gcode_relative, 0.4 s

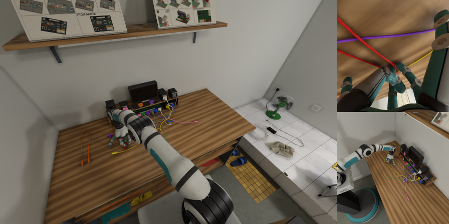R 667 216 15, -31 -4 -95, -94 -10 32, 24, tips 0 28 100, 110 -36 130, 10 13 147, -11 13 147, -112 -36 129. Base. Camera 20 155 865, 67 -30 -68, -41 -91 0

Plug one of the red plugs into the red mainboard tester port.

G91 G1 X0.1 Y-0.4 Z6.5 A0.0 B0.0 C0.0 S9.7
